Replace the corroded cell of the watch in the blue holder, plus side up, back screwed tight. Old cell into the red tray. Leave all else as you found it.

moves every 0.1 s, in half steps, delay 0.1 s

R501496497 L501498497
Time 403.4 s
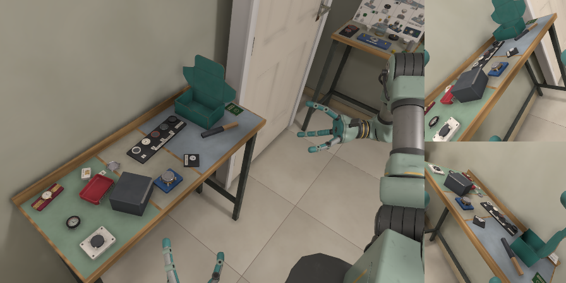C546 R583668431400507501501494600142t500418647i571541647m429541647e621599410 L493682329492512599600498509142t500582647i571459647m429459647e522725228

B503498498
B510493493
B521486487
B531479481
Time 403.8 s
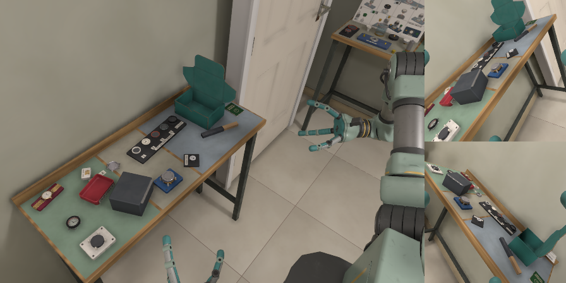C546 R584667434400507503502494600142t500418647i571541647m429541647e621599414 L492682334493511599600498507142t500582647i571459647m429459647e519725234

B540472475
B546467470
B551464467
B553462466
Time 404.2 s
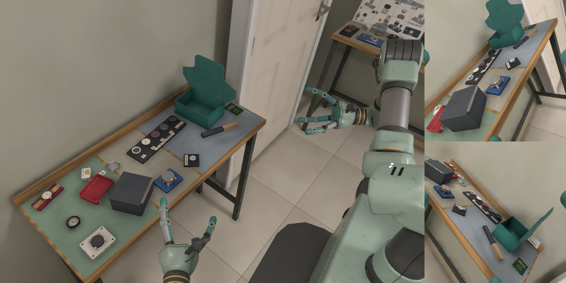C546 R587668456401507511511495599142t500418647i571541647m429541647e623599431 L487683364502512599600498499142t500582647i571459647m429459647e506725260

B554461465
B552462466
B549465468
B543470472
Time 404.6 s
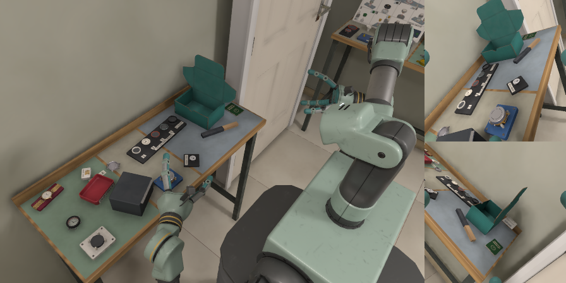C546 R594668480402507521520495598142t500418647i571541647m429541647e628599452 L486683399511512599599498489142t500582647i571459647m429459647e494725293

B536475477
B527482483
B517489490
hold
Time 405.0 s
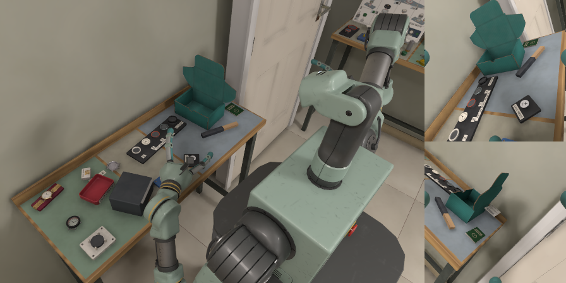C546 R598668492404507526525495597142t500418647i571541647m429541647e630599461 L486683417517512598599498484142t500582647i571459647m429459647e489725309

hold
hold
hold
hold
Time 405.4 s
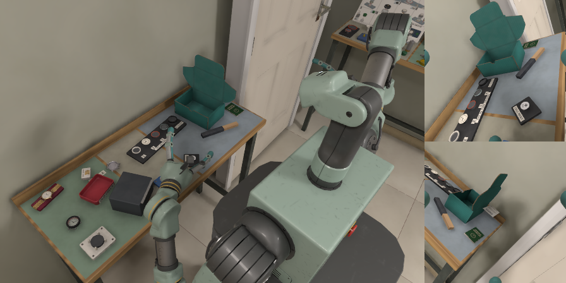C546 R599667491404507526526494596142t500418647i571541647m429541647e631599463 L486682416517511598599498483142t500582647i571459647m429459647e489725311

hold
hold
hold
hold
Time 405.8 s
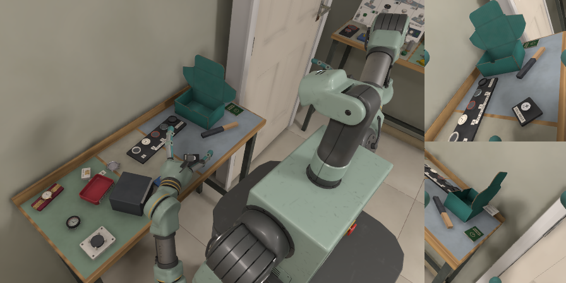C546 R598668493404507526526495597142t500418647i571541647m429541647e631599463 L486683417517512598599498483142t500582647i571459647m429459647e489725311

hold
hold
hold
hold
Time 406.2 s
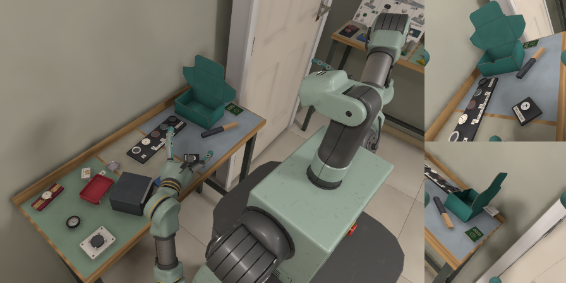C546 R598668492404507526526494597142t500418647i571541647m429541647e630599463 L486683417517512598599498483142t500582647i571459647m429459647e489725311

hold
hold
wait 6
Rt500501501
Rt500521507i493497504m507496504
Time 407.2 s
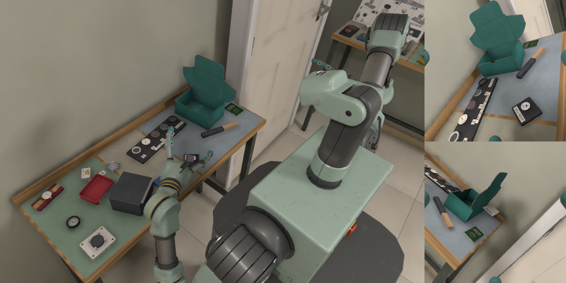C546 R598668492404507526526495597142t500418647i571541647m429541647e630599463 L486683417517512598599498483142t500582647i571459647m429459647e489725311

Rt500554510i473487509m526485509
Rt500582500i451476509m547472509
Rt500597474i451476506m547472506
Rt500567473i467484501m532481501
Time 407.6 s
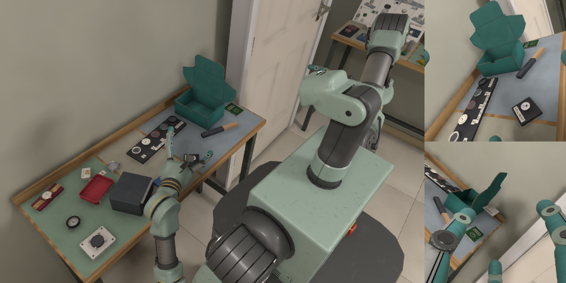C546 R598668492404507526526495597037t500498651i532523657m466519657e630599463 L486683417517512598599498483142t500582647i571459647m429459647e489725311

Rt500534480i484492499m515491499
Rt500505496
Rt500496503i495496496m505497496
Rt500485510i494494484m508496484
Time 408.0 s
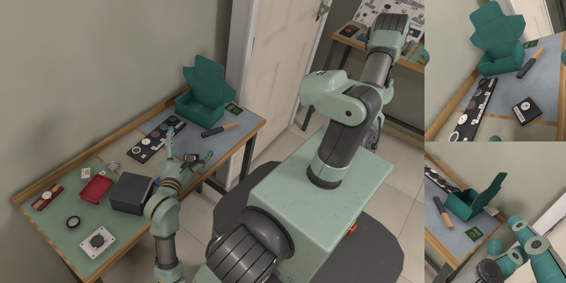C546 R599668492404507526526495597031t500530633i516514656m482510656e630599463 L486683417517512598599498483142t500582647i571459647m429459647e489725311

Rt500474514i497494465m506497465
Rt500476511i504498460m497502457
Rt500479508i507502468m494504471
Rt500485507i501503483
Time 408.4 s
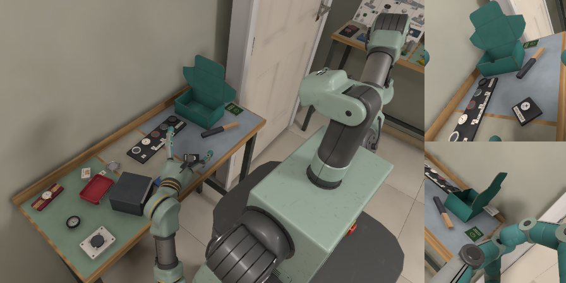C546 R598668492404507526526495597009t500506645i514507616m486507615e630599463 L486683417517512598599498483142t500582647i571459647m429459647e489725311

Rt500494502i503503496m497503497
Ri502501497m498501496
R502494496500498496500t500499500 L501498497502500503500
R510484496499494479500 L501498497503502517500
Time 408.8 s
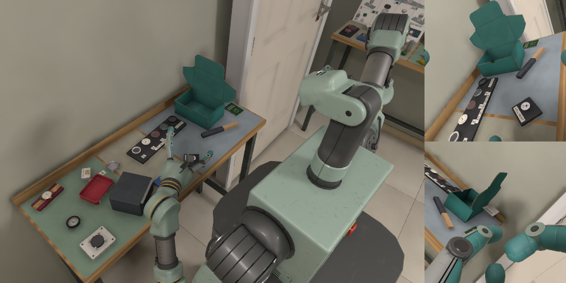C546 R599668492404508526525495597009t500500647i517509609m484509609e630599463 L486683417517512598599498483142t500582647i571459647m429459647e489725311

R514472496499490461500 L501498497508504531500
R518462495500486448500 L498498497511504540500
R518458495500484441500 L496500498513504544500
R521454496499484434500 L497500499513504546500
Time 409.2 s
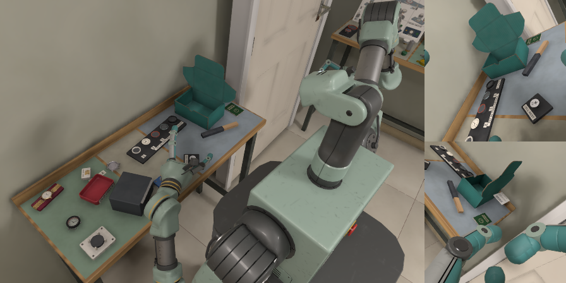C546 R602663492408535518516489598009t500500647i517509609m484509608e616588462 L486683417517510598596521482142t500582647i571459647m429459647e488725309

R523452495497484428500 L501498502511504547500
R523448495497482421500 L501496502512506552500e488496496
R520446494497480417500 L501496502512506556500
R516444492496478415500 L500496504514508560500
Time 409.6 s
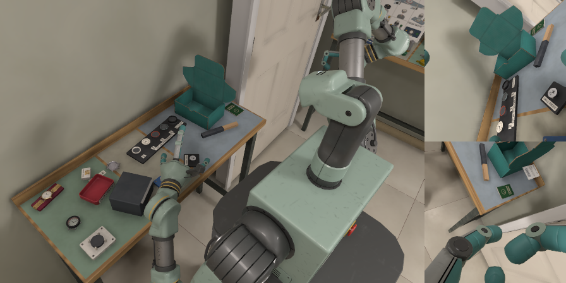C546 R607656491433574508499488599009t500500647i517509609m483509608e589581459 L486683418517508598584551481142t500582647i571459647m429459647e485724308

R514446491494478416500 L499496506515508564500
R512446490490478417500e357528477 L500496507514510567500
R511448491487478416500e365542477 L501496509515512569500
R508448490485480417500e371554475 L502496511513512570500
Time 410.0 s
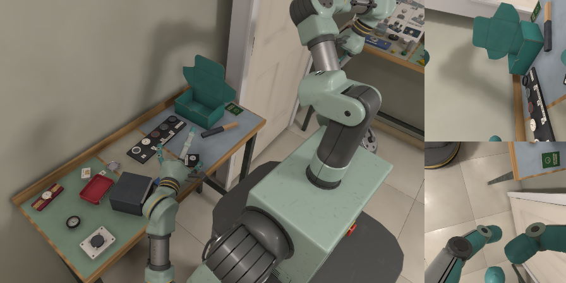C546 R610647490480598497481499598009t500500647i517509609m483509608e563584455 L486682420520506598555582483142t500582647i571459647m429459647e479721306

R506448487483480416500 L502494511513514570500
R502446485478482417500 L500494512513514570500
R500446486474482417500 L501492513513518570500e442464509
R498444485472484418500 L504494514512520568500
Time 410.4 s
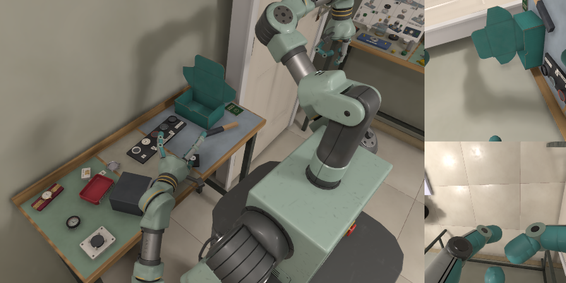C546 R612638487533593485475524594009t500500647i517509609m483509608e542598451 L486682422526508596513598488142t500582647i571459647m429459647e469716307

R495444484470486419500 L504492514512522568500
R489440483468490419500e433602483 L504492514512524568500
R483438485466494420500 L501492513511526566500
R476436484461498420500 L502492511511528566500
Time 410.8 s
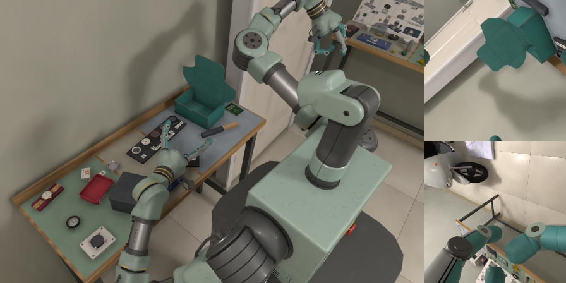C546 R612626484575561473488552585009t500500647i517509609m483509608e529616448 L487681425535514593470595497142t500582647i571459647m429459647e458707310

R469436482460502421500 L502492511510530565500
R461438480460506421500 L501492509512534564500e448440526
R453438478461512423500 L501492509512536564500
R443440474459518424500e493612493 L502492506512538561500
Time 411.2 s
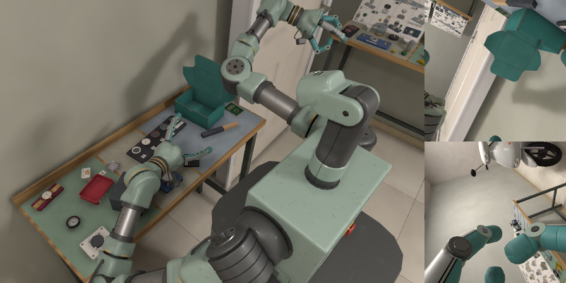C546 R605613481592510462521570569009t500500647i517509609m483509608e524637446 L487680427546524586436576513142t500582647i571459647m429459647e448696314

R434442471462524425500e502608496 L502494506512540561500
R423448468465530425500e510610494 L499494503513542558500
R414452465468536428500e522608501 L499494503513542558500
R403456462474544429500e532604506 L499494503513542558500
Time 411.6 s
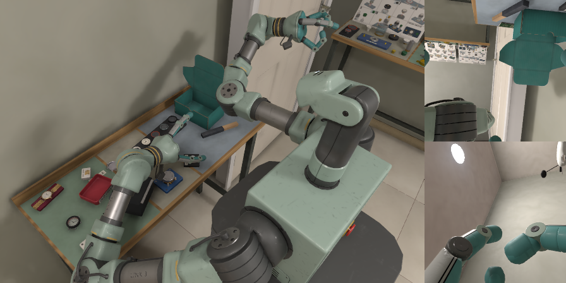C546 R590602475577460450563564545009t500500647i517509609m483509608e525656445 L487680428555536575420546537142t500582647i571459647m429459647e442687320

R395464462479548430500e539596509 L499496503513544558500
R389472464486550433500 L498498504512544556500
R388480465494552438500 L495498503511546555500
R387488463503552441500 L493502504509546556500
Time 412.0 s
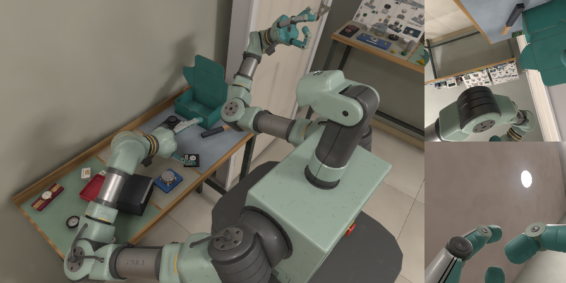C546 R569596469536429439593534516009t500500647i517509609m483509608e532672446 L486681428559551563423514562142t500582647i571459647m429459647e439678328

R387496463512552445500e562556527 L493502507506546555500
R387504460520550449500e563542531 L489502509505546556500
R387512460527550452500e565532535 L489502512502546556500
R389522459535548454500e568524540 L486506511501548554500
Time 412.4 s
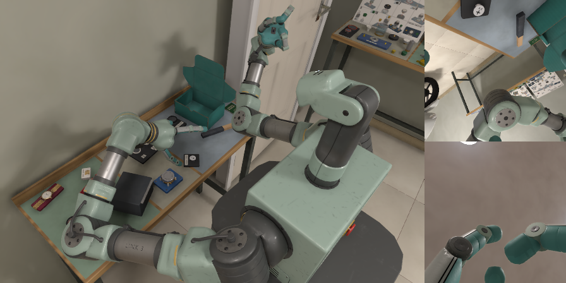C546 R546597462492431428599502487009t500500647i517509609m483509608e542681451 L484682430554569548444487582142t500582647i571459647m429459647e437669338

R392530460542544457500 L485508514498548553500
R396540459550540459500 L482508513498550553500
R401550459556538462500 L481508515498550553500
R406560460563534465500 L478510514500550552500
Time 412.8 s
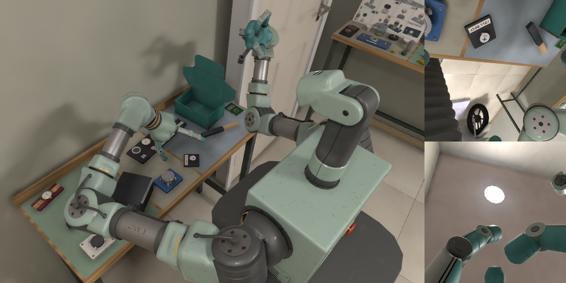C546 R525605455457460419590484460009t500500647i517509609m483509608e555683458 L480685432541585532479475594142t500582647i571459647m429459647e439659349

R412570461570530468500 L477512512499550550500
R418580464575524469500e562458549 L477514508499552550500
R429588469580520469500e556450547 L477514508499550550500
R440596476582514469500 L477514505498548549500
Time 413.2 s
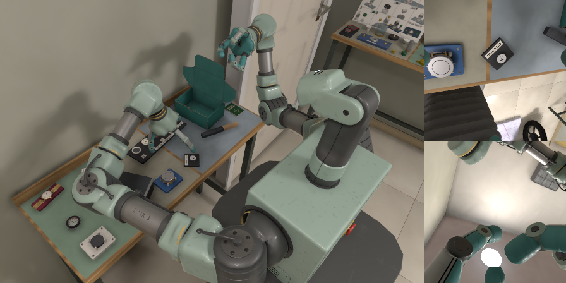C546 R509621450440507420579490440009t500500647i517509609m483509608e566677467 L475688434520596521519475595142t500582647i571459647m429459647e442653358

R452604483583508471500 L478514502498544546500
R464610487584500473500 L479512501501542542500
R475614490584492473500 L480512498500538538500
R487614491583484474500 L483510496500534533500
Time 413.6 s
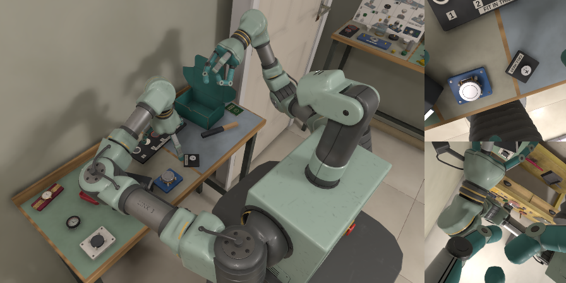C546 R501643448445555438578509438009t500500647i517509609m483509608e575666474 L471691435499598518549484586142t500582647i571459647m429459647e445652362

R496614490581478475500e513446518 L485508495500528531500
R506612491579470476500e505456511 L486506497501526528500
R515612490578464477500e501458509 L486508497502524525500
R526608493576460478500e508462509 L488508496502524525500
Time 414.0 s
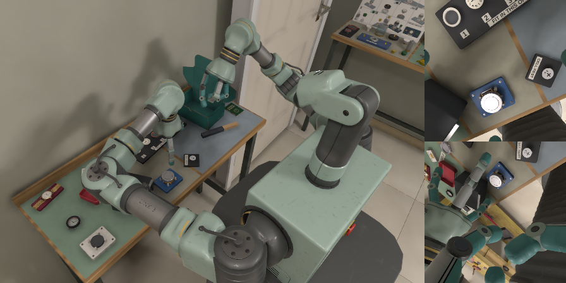C546 R502665448464587467589522461009t500500647i517509609m483509608e577657477 L467693435485597520565495576142t500582647i571459647m429459647e445652363

R537604498574456482500e515468509 L490508495501522523500
R549596502567454486500e520480506 L492504495501516516500
R555588505560454490500
R558574506551456494500
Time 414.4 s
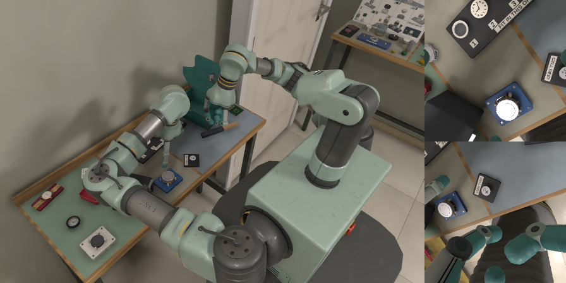C546 R510684450478598500598522497009t500500647i517509609m483509608e582653478 L465694435476595522573502568142t500582647i571459647m429459647e446654362

R557560504541460498500
R553548502535464499500
R548540498528470499500
R531524497516480499500
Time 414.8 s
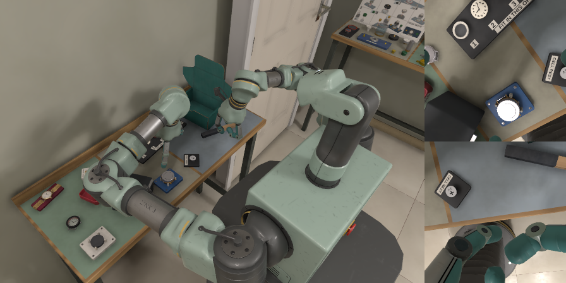C546 R520694451477596518595518525009t500500647i517509609m483509608e590653479 L466694435476595522573502568142t500582647i571459647m429459647e446654362

hold
hold
hold
hold
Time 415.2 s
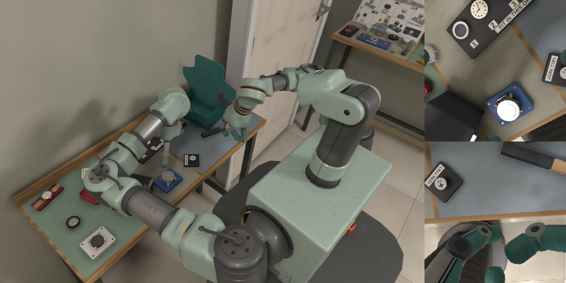C546 R522696451477595519594517529009t500500647i517509609m483509608e592653479 L465694435476595522573502568142t500582647i571459647m429459647e446654362

hold
R501494497 L501494494
R501494494 L503494493
hold
R500496496
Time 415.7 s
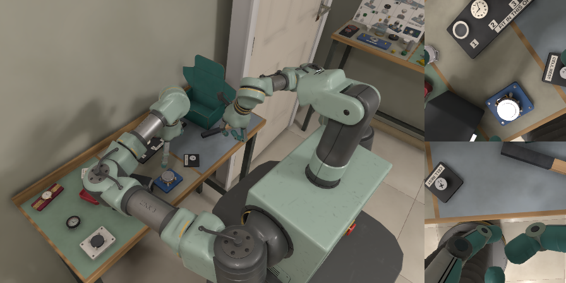C546 R522696451477595519594517529009t500500647i517509609m483509608e592653479 L466694435476595522573502568142t500582647i571459647m429459647e445654362

hold
hold
hold
L487504499498500501500
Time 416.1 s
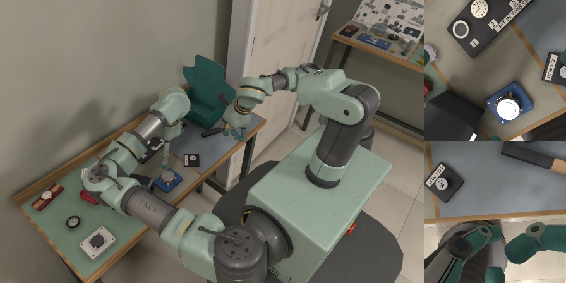C546 R522695451477595519594517529009t500500647i517509609m483509608e592653479 L466694434476595522573502568142t500582647i571459647m429459647e445654362

L475512502
L464520504496500500500
L461524506494500499500e507532500
L459524507494500499500e509530504
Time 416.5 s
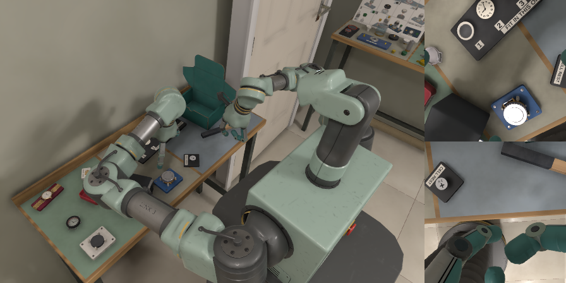C546 R522695451477595519594517529009t500500647i517509609m483509608e592653479 L460697436476595520573504568142t500582647i571459647m429459647e446657362

L459526507496500500500e510534501
L459524507496500500500
L461524506496498500500
L463522505496498500500
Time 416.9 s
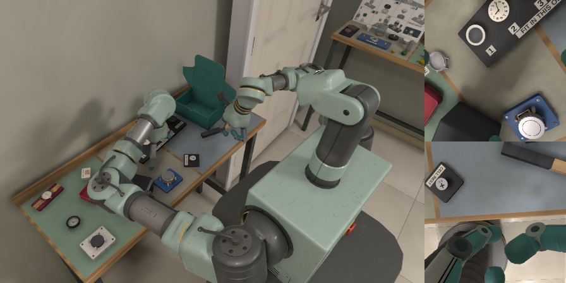C546 R522695451477595519594517529009t500500647i517509609m483509608e592653479 L453702437477596516573506568142t500582647i571459647m429459647e447662362

L465520505496500500500
L469518503
L472514501497500499500
L477512493e511526502
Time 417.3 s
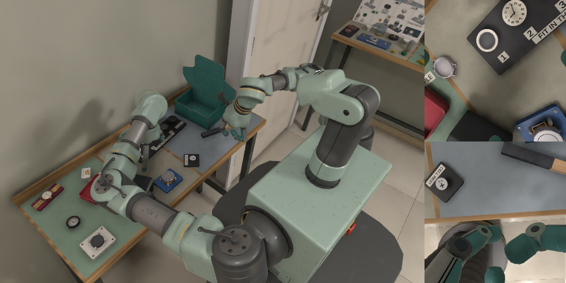C546 R522695451477595519594517529009t500500647i517509609m483509608e592653479 L447706438477596514573508568142t500582647i571459647m429459647e448664362

L480508487498500501500e513538499
L487504480e508534495
L491500478
L493496478
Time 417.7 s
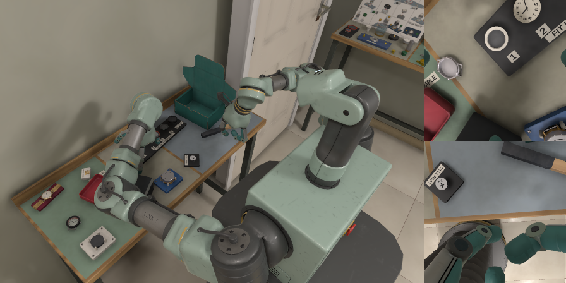C546 R522695451477595519594517529009t500500647i517509609m483509608e592653479 L444708436476596513573509568142t500582647i571459647m429459647e449669361

L497498481
hold
hold
hold
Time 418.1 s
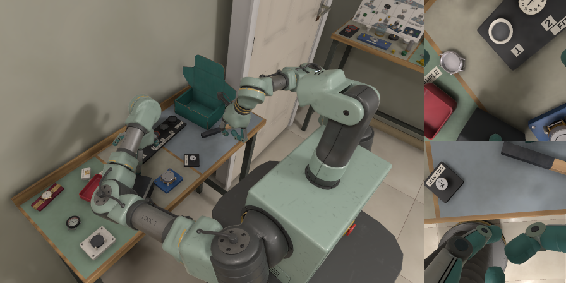C546 R522695451477595519594517529009t500500647i517509609m483509608e592653479 L443708434476596513573509568142t500582647i571459647m431460647e448669359

Lm498498499
L500496496
Lm497498499
L499496491m497497498
L500496488
L498498485m496496498
L498498485
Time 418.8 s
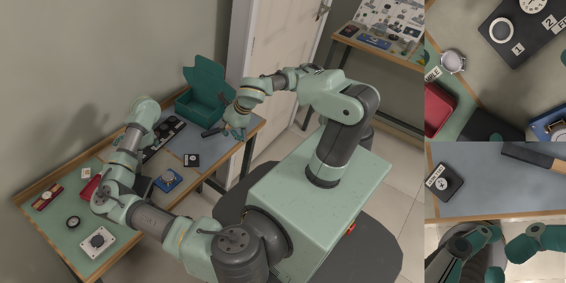C546 R522695451477595519594517529009t500500647i517509609m483509608e592653479 L443707434476596513573509568142t500582647i571459647m432462648e447669358

L497498483m494493497
L497500483m492491495
Lm490489494
Lm488487493
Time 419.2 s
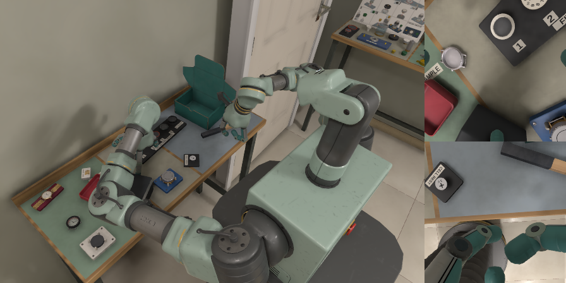C546 R522695451477595519594517529009t500500647i517509609m483509608e592653479 L443707432477596513573508568142t500582647i571459647m435466650e446669357

Lm486485492
Lm486485492
Lm485485491
Lm485485491
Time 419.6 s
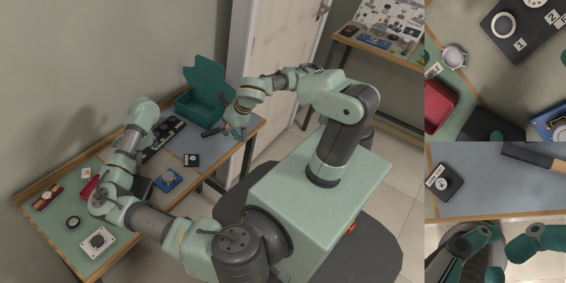C546 R522696451477595519594517529009t500500647i517509609m483509608e591653479 L443707432477596513572508568142t500582647i571459647m433463648e446669357

Lm486486491
Lm486487491
hold
L500494488
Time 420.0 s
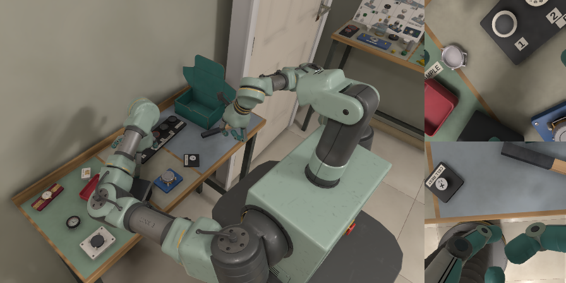C546 R522695451477595519594517529009t500500647i517509609m483509608e591653479 L442708432476596514572508568142t500582647i571459647m426456645e446670356

L499494484m492492494
L496494479
L496494474m493493494
L495494473m493494495
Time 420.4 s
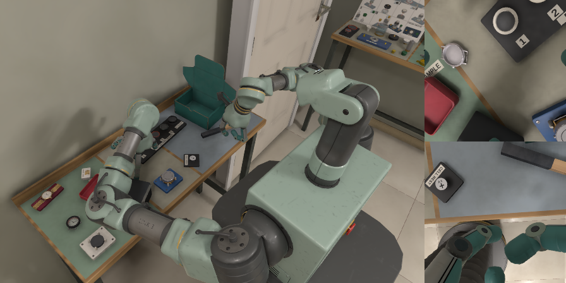C546 R522696451477595519594517529009t500500647i517509609m483509608e592653479 L442708430476596514573508568142t500582647i571459647m426456645e445670355

L495496473m494494495
L496496474
L497496476
L496496479m493493496
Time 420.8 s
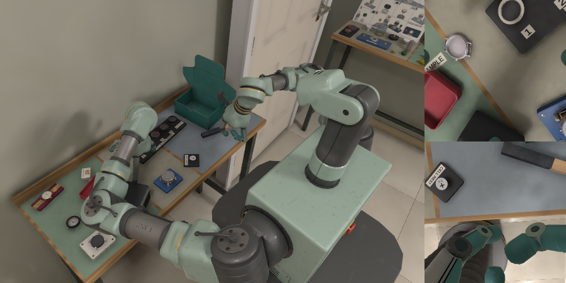C546 R522695451477595519594517529009t500500647i517509609m483509608e592653479 L442708427476596514573508568142t500582647i571459647m428458646e443670351

L497496483m493493496
L499496487
Lm494494496
hold
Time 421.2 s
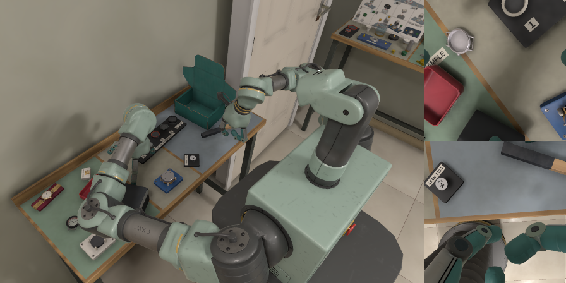C546 R522695451477595519594517529009t500500647i517509609m483509608e592653479 L441708424476596514573508568142t500582647i571459647m429459646e442670349

hold
L503490498496502498500t500495500i496503500m501500498
L508484502t500488500i489506500m509505500
L514478508495502496500t500488500i490506500m510506500
L518478510497502495500t500490500i490505500m512507501
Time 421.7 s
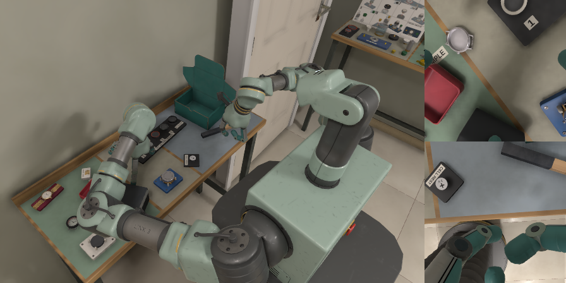C546 R522695451477595519594517529009t500500647i517509609m483509608e592653479 L442706424477597513573508568134t500574647i564463647m434461646e442668351

L519478512497504495500t500494500i491505500m511507501
L519478512497504495500t500495500i490506500m511507500
L520480509497504495500t500495500i491506500m510506500
L523482507496504493500t500494500i490506500m509506500
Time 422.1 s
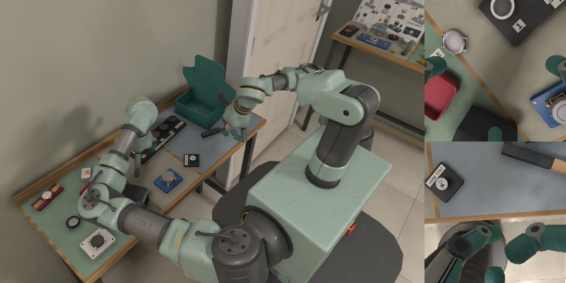C546 R522695451477595519594517529009t500500647i517509609m483509608e592653479 L445703426480597511575508566112t500566647i554469647m446468647e443665353

L525486503496504493500t500493500i490506500m510506500
L528490499496504493500t500492500i490505500m510506500
L528496496497504495500t500492500i490506496m510506497
L528498496497504495500t500491499i490506492m510506492
